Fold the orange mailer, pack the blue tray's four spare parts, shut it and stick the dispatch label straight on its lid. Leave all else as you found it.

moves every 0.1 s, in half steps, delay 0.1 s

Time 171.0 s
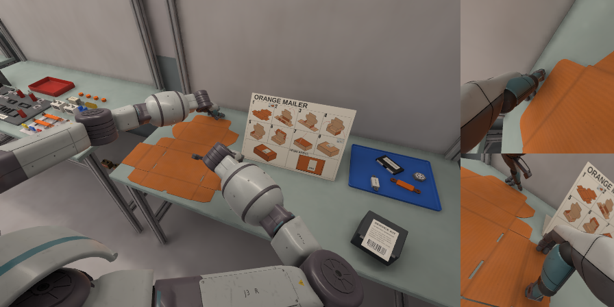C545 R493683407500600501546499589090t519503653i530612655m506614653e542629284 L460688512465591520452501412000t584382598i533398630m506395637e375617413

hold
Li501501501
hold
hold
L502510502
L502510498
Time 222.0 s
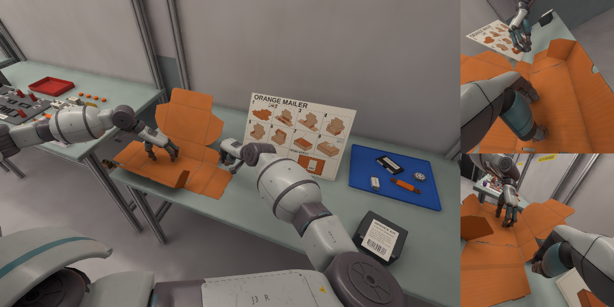C545 R489671416477594524450467580000t521551654i530566655m506568655e548614277 L414682434501600500400501506069t521487653i529399655m506397654e281624404

R521510541506464513500e475554555 Li501494500
R517524542502464514500 Lt501501500
R514538546496466515500 Lm500498500
R510548549493466517500 Li502494500
R508546547493468515500 Li502493500
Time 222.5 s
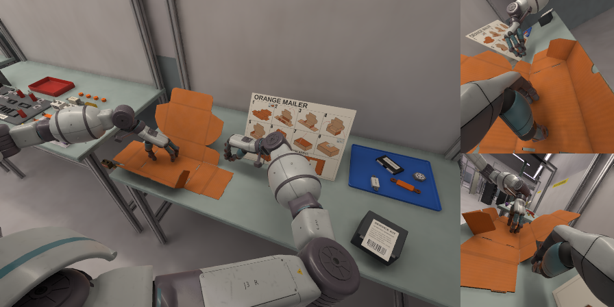C545 R493675425458589518432457560000t521551654i530566655m506568655e540628293 L414682434501600500400501506069t521487653i529398654m506397654e281624404

R505534532495478509500
R503516516t500503499 L496544499m499498501
Li501493501
R503504504498500498500
R503504506 Li501492501
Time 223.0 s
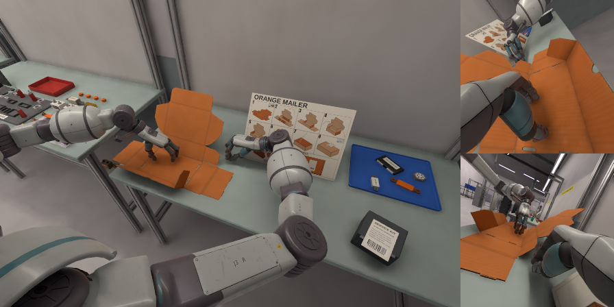C545 R493680430449586508427452549000t521551654i530566655m506568655e532634308 L414682434500600500400500506069t522487653i530398654m506397654e281624404

Lt501502501
hold
hold
R501506506 Li502491500
R502508510
Lt500503500
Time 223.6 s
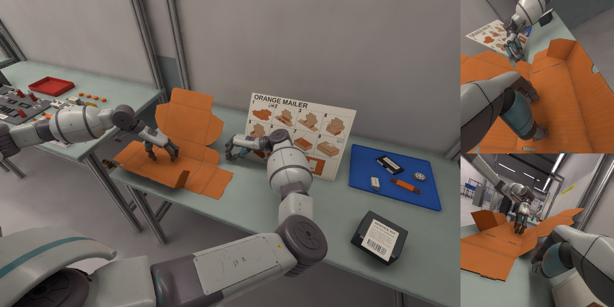C545 R493680430450586508427453550000t521551654i530566655m506568655e532634308 L414682434500600500400500506069t521486654i530398655m506396654e281624404

hold
hold
Lt500504500i501490500
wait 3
Li502489500
hold
hold
Lt500504500i501490500
hold
Lt500505500
hold
hold
Ri500498499
Li500490500
hold
Ri500497499
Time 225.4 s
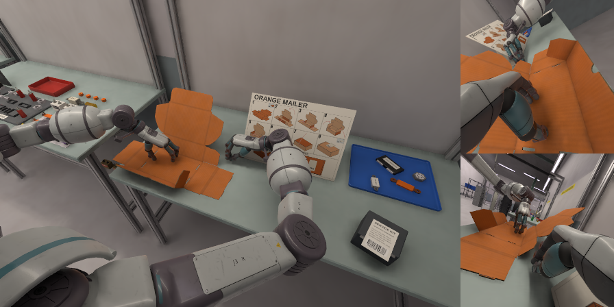C545 R493680431450586508427453550000t521552653i530566655m506568655e532634309 L414682434501600500400501506070t521487653i530397655m505397654e281624404

Rt500503499 Lm500498501
hold
Ri499497499
hold
hold
Lt501506500m501498501
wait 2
Lm501498502
hold
Li500491500
Lt500505501
Lt500498501i499499500m500499501
Lt500490500i499505500m500501500
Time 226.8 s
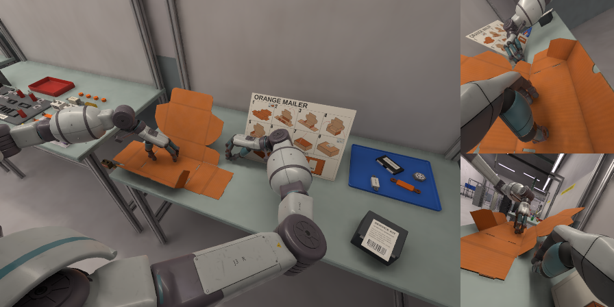C545 R494681431450586508427453550000t521552653i530566655m506568655e532634309 L414682434501600501400501506075t522489653i530389655m506398654e281625404

Lt501483499i499510500m500504499
Lt501479498i500514500m500506499
hold
Ri500497499 Lt501483499i500514500m500501500
Lt501488500i500512501m500498501
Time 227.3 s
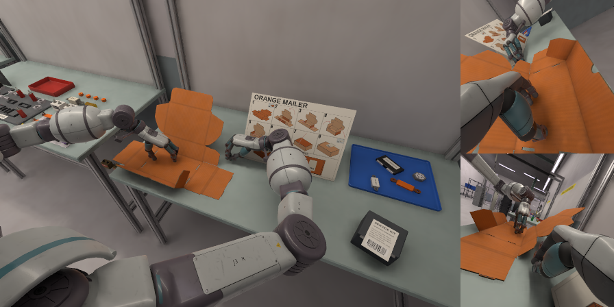C545 R493680431450586508427453550000t521552653i530566655m506568655e532634309 L414682434500600500400500506069t520485653i529389654m506403653e281624404

Lt501493500i500510501m500496501
Lt501495500i500508500
Lt501497500i501506500m500496500
Lt501498500
Lt501499501i501505501m500496501
hold
Lt501500501i500504501
R493506509
R467510522e493500515 Lt501498500i500505500
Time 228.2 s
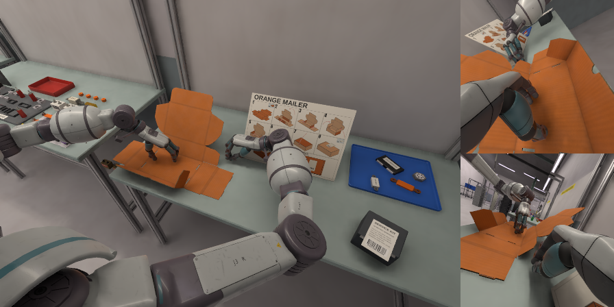C545 R494680431450586508427453550000t521552653i530566655m506568655e532634309 L414682434500600500400500506071t521486653i530390654m506400654e281624404

R442514528e487504520 Lt501497500i500505500m500499500
R439510500500492500500 Lt501496500i500506500
R453504465502488502500
R468496441511490506500 Lt501497501i500505501m500499501
R473492436522496512500e523522419 Lt501498501
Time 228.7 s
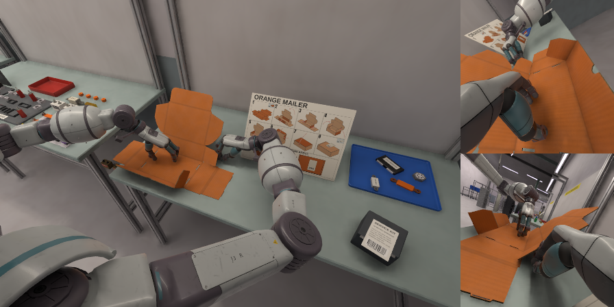C545 R482681430449586506425453546000t521552653i530566655m506568655e531635309 L414683434500600500400500506071t521486653i529389654m506399653e281624404

R467488441528508511500t500502499
R466486453530518509500 Lt501498500
R477494473519514505500 Lt501496500i500505500
R493500493t500503499i500497499m500499499 Li500506500
hold
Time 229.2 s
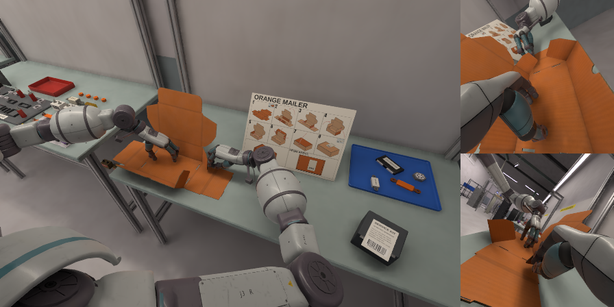C545 R474678417446579527431439539000t521551653i530566655m506568655e536640287 L414682434500600500400500506071t520486653i529390654m506399654e281624404

Lt501497500
Li500505501
Lt501498501
Li500504501
R499504506
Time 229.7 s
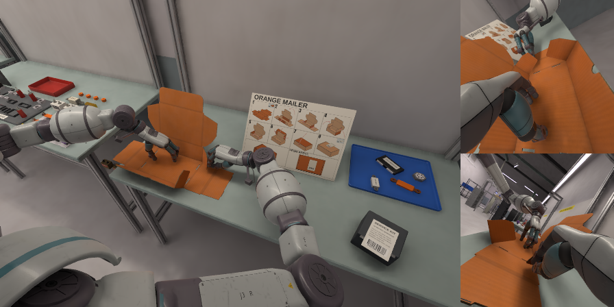C545 R474677417445579527431439539000t521551653i530566655m506567654e536641286 L414682434500600500400500506071t521486653i529390654m506399654e281624404

Lt501497500i500505500
Lt501495500i500506500m500499500
Lt501494500i500507500
Lt501495500i500506500
R476500504503510493500 Lt501496500
R442488504507524485500e521474468 Lt501497500i501505501
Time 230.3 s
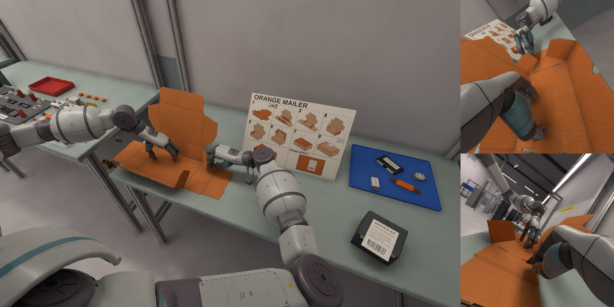C545 R473677417445579528431439539000t521551653i530565655m506567654e536641287 L414682434500600500400500506071t521486653i529390654m506399653e281624404

R416486508500526478500e522462488 Lt501497500
R412492517485520474500e512462532 Lt501498501m500498501
R416504533475510472500e496468574 Li500504501
R429518545470502469500e485468604
R444526552470494469500e474466620 Lt501496500i500506500m500499500
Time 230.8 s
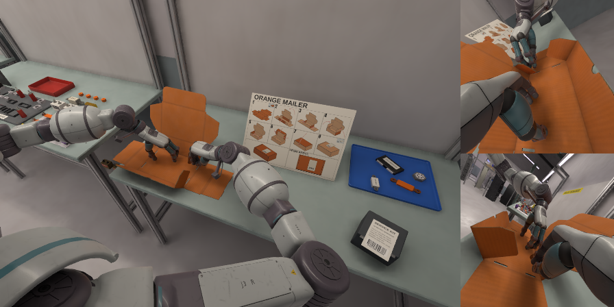C545 R454676421468591526427459555000t521551653i530566655m506566653e539633291 L414682434500600500400500506071t521486653i529390654m506399654e281624404

R458530554475490472500e467472615 Lt501495500i500507500
R472524547482490477500 Lt501494500m500500501
R487516529 Lt501495500
R498506513 Lt501496500i500506500
Lt501497500m500499500
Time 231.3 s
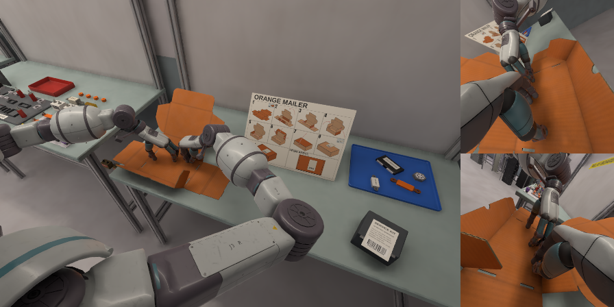C545 R446681430485598509418483555000t521551653i530566655m506566653e532627315 L414682434500600500400500506071t521486653i529390654m506399654e281624404

Lt501498501i500505501
Li501504501m500498501
R499498494503502504500t500501499i500499500m500502501 Lt501499501
R499480468513510516500t500489501i500511502m500511502 Lt501498500
R499460445519512525500t500473501i501523501m500522502 Lt501496500i500506500m500500501
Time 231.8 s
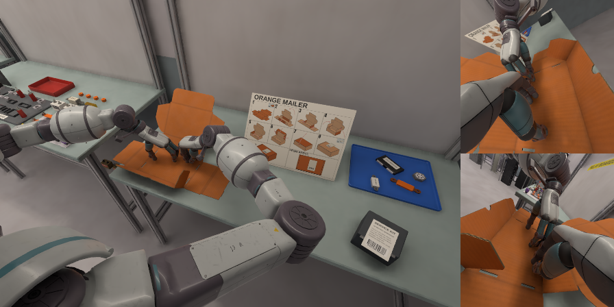C545 R446680428484598512419480555000t521551653i531566655m506567654e532627314 L414682434500600500400500506071t521486653i530390654m506399654e281624404

R500440439516504524500t500469500i500526500m500527501 Lt501495500i500507500
R496426452509492517500t500477499i499521498m500516499e525486445 L494528501t501495500
R492418465504480510500i499512498m500511499e515476481 L492488501t501496500i500505500
R492426477499476504500t501497500e507478503 L490446502498504500500t501497500
R496456487498484502500e501488508 L484408503499510492500t500503500i500503500m500499500
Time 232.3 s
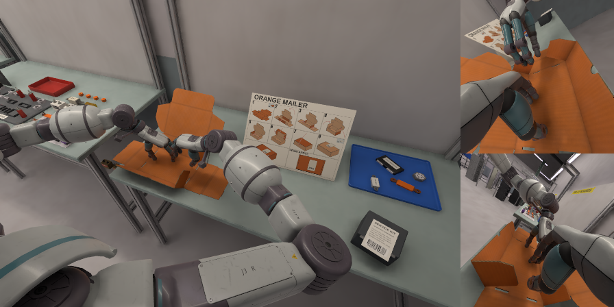C545 R445662416469593521421463549059t521518653i530597655m506596655e540626297 L413681434499600500400499506066t521483653i529395654m506398655e281624404

L479410497500514488500t500505501m500498500
L486452498
L496486501t500502500
hold
R500502502 L500502502500500500500
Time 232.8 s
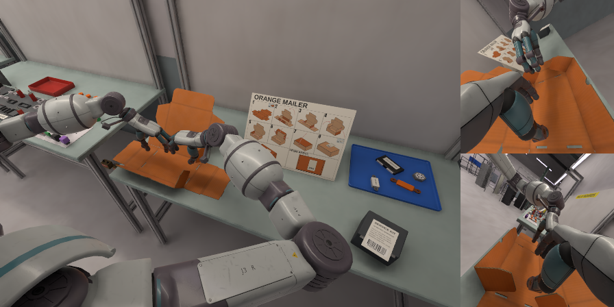C545 R444659414467593519419462546060t522518653i530598654m506598655e540625298 L411666434505600500401505513070t521488653i529397654m506397655e276619404

R500500500
L500498498
L500500498498500500500
hold
hold
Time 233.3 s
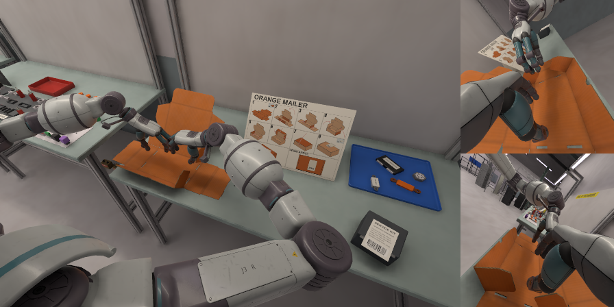C545 R444658414467593519419462546060t522518653i530598654m506598655e540625298 L411666434505600499401505513070t521488653i529397654m506397655e276619404

hold
R500500500
hold
L500500498
R502498498 L497498496
R501498496 L497498494
R499498496 L497498496
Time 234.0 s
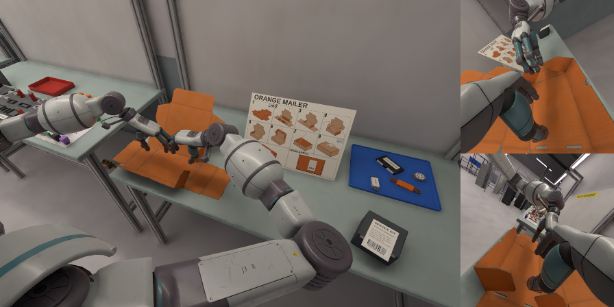C545 R444658414467593518419462546060t521518653i530598654m506598655e540625298 L410666434505600499401505513070t521488653i529397654m506397655e276619404

hold
hold
R496504503497502496500 L491498497500502498500t500499500i500501501m500501500
R481522509489512486500 L455478483502512489500t500496500i500505501m500504500
R465540518479524473500 L410458471503522479500t500495500m500505500
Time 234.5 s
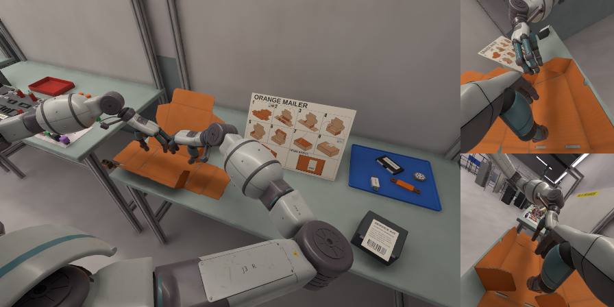C545 R444659414469594518419465548060t521518653i530598654m506598655e540624298 L409665433506600499401506514069t521487653i529397655m506397655e275618403

R451550525474530466500 L381452460502524475500t500495500i500504500m500505500
R452556527474530464500 L376462454502522473500t500496500i500505500m500505500
R465576522481526471500 L379482448504520475500t500496500i500506500m500505500
R478592516486518478500e466516552 L383500443504516475500t500496500i500506500m500505500e389436395
R491578506494510489500e478522526 L384514437502514475500t500496500i500507500m500505500
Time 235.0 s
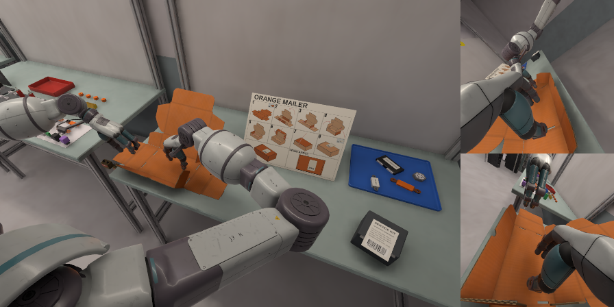C545 R435675419497600501428497570060t522518653i530598654m506598655e534619317 L380656422528596501409526533054t521480653i529406655m506406655e247610383

R496550501e489516508 L388524438504510475500t500496500i500507500m500505500
R500534498 L412552448506504475500t500496500i501507500m500505500
R502536498 L441576465508498476500t500496500i501507500m500505500
R502538500 L473564484506498485500t500496500i500507500m500505500
L492530499t500495500i500507500m500505500
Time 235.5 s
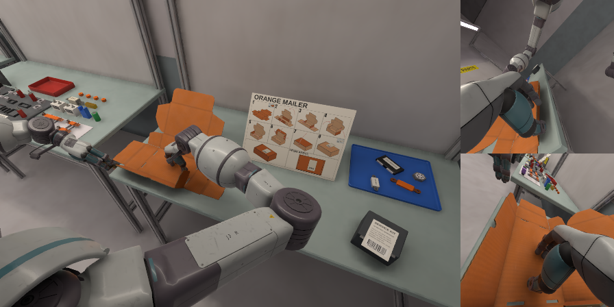C545 R434683420500600500430500572060t521517653i530598654m506598654e531622320 L359667409548587505418543539038t521474653i530417655m506414655e229592360

R502538498i500501501 L501506506498500500500t500495500i500507500m500505500
Rm499502501 Lt500495500i500507500m500505500
Ri500502501 L501500504t500495500i500507500m500505500
R504538497498500498500t500502500m499502501 Lt500495500i500507499m500505500
Rt501503500i500503501 L501502504t500495500i500508499m500505500
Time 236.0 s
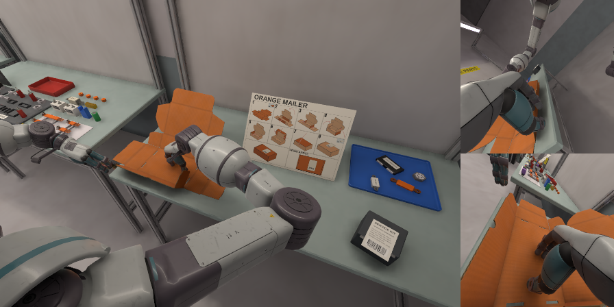C545 R434683420500600500430500572060t521516653i530597654m506597654e531622320 L359669409549587505419544539021t522467653i530429655m506422655e228591359

Rm500503501 Lt500494500m500506500
Ri500504501 Lt500494500m500506500
Lt500494500m500506500
Rt501503501m500503501 L503502506t500494500i500501500m500506500
L503502508t499494500m500506500
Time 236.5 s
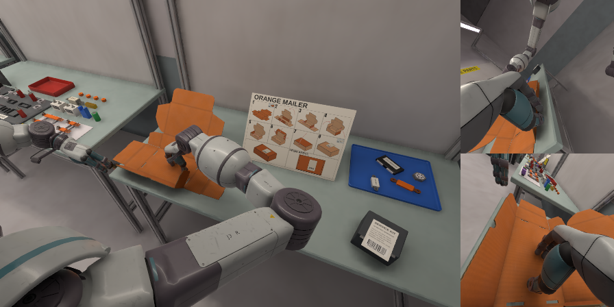C545 R434683420500600500430499572060t521517653i530597655m506598654e531622320 L359669408549587505419544539005t522458654i530435654m506431655e228591359

Rt501503501i500504501 L503504508t499494499
Rt501503500 Lt500494499
Lt500495500
Ri501505501 L501502506t501495499i500504499m500502499
L503516508t502484494i499511496m500505497
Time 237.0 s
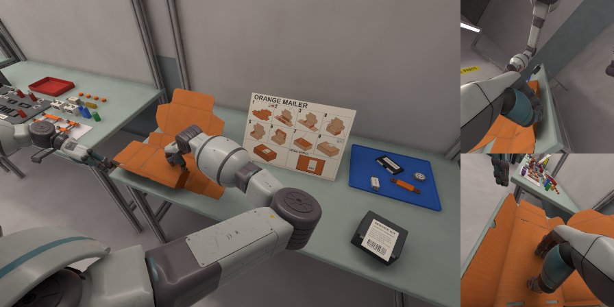C545 R434682420500600500430500572060t521517653i530597655m506598655e531622320 L359669409549587505419544539000t521451653i530435655m506436655e228592360

L509560515t502484494
Rt501503500 L517588530t501492497i499506497m500501499
Rt501503500i500505500 L530566556t501500500i500501500m500498501
L538524579t501500500
L543492586i501502499e541548548
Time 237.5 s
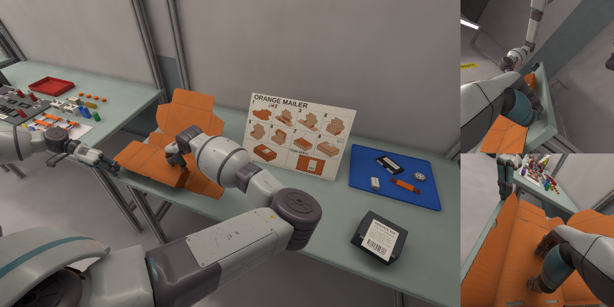C545 R434682420500600500430500572060t521517653i530597655m506599655e531622320 L363681416550587505419544539000t521450653i530435655m506437654e233603365

L548476579498500502500t500499499e543536551
L557468559495502509500
Ri500506500 L571472535495504517500
Rt501504500 L593480512495506527500
L606494490494506534500
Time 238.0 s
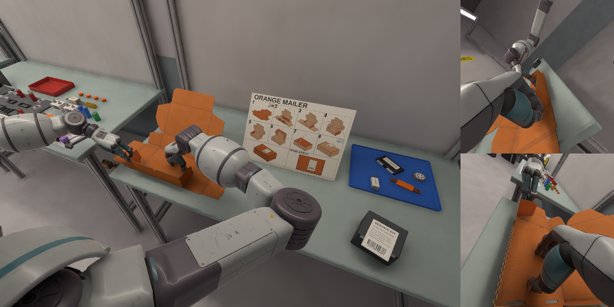C545 R434682420500600500430500572060t521517653i530598654m506599654e531622320 L378675430542591501417539540000t521451652i531436654m506437654e245614378

L599512471498504533500t501498500e577512570
Ri500506501 L580528458501502528500i499502500e562506552
L557532452502502522500e543506535
L535530455501502516500
L516518477499500508500
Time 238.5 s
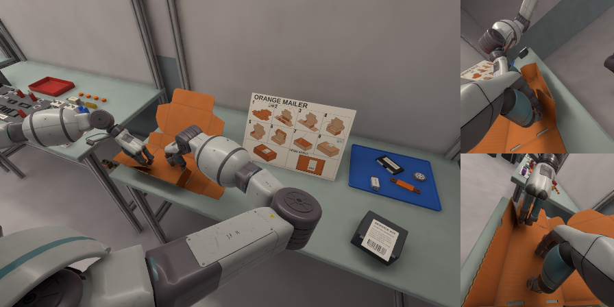C545 R434682420500600500430500572061t522518653i530598654m506599654e531622320 L398679420518598498411517543000t521451653i530436655m506437654e262618394

hold
R500538498498500498500 Lt501497499
hold
Rm499501501 Lt501497499i501499500
Rt500504500i500506501
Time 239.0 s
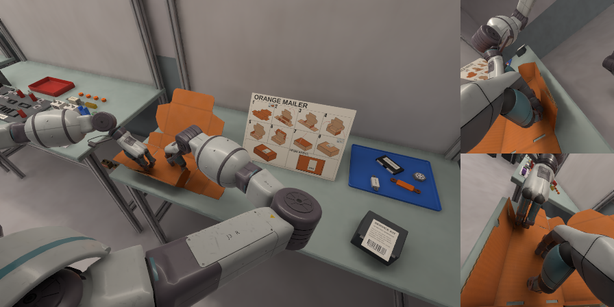C545 R434682420500600500430500571060t521518653i530598655m506599654e531622320 L399680419516599499411515542000t520452653i530438654m506437654e264618396

L502500512
L510478549498500498500t501498499i500499500
Rt501504500m500501500 L513456587495500493500
L496452604482498477500
L464468599474494466500t501498500e494518489
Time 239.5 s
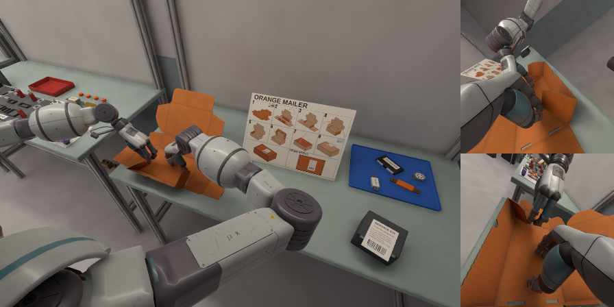C545 R434682420500600501430499572060t521518653i529598655m505599655e531622320 L401673429520598496411520542000t521451652i530436654m506437654e267618398

Rm501500500 L428488591478492467500e473514474
L409502585486492478500e471508474
Rm500499500 L409516587488496492500i500502500e490506490
Ri501507500 L421524597488500502500e523506516
L444530609486506513500e567508545
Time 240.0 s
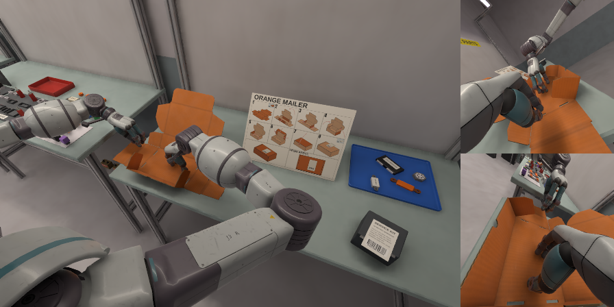C545 R434682420500600501430499572060t521518653i529598655m506599654e531622320 L382671451539590482416543533000t521451653i530436655m506436654e264622394

L471534617485510517500t501497500i499503499e605508565
L507534612486510515500i499502499e632508573
L532534604490506510500e646506568
L543528588493504505500e644500558
L548524567492504501500t501498499e636496546
